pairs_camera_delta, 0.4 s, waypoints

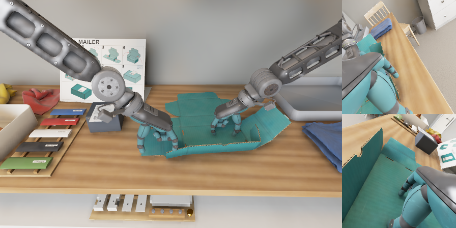R 192 69 712, 1 84 54, -99 -5 9, 37, tips 15 9 124, 15 79 125, 6 44 74, -10 40 66. L -35 95 543, 2 84 55, -100 5 -5, 51, tips 15 -2 124, 15 -92 126, 6 -44 75, -10 -40 66. Base. Camera 471, -1 -83 -55

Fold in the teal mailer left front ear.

R: position x=+4 y=+9 z=+7 rotation rx=+0.3 ry=+0.1 rz=-0.3 grip=+3 thumb thumb_x=+0 thumb_y=+2 thumb_z=+1 index index_x=+0 index_y=+10 index_z=+1 middle middle_x=+0 middle_y=+0 middle_z=-1 ring ring_x=+0 ring_y=+0 ring_z=+0 | L: position x=-3 y=-1 z=+0 rotation rx=+0.0 ry=+0.0 rz=+0.1 grip=+1 thumb thumb_x=+0 thumb_y=+0 thumb_z=+0 middle middle_x=+0 middle_y=+0 middle_z=+0 ring ring_x=+1 ring_y=+0 ring_z=+0 | base forward=+0 left=+0 turn_left=+0.0
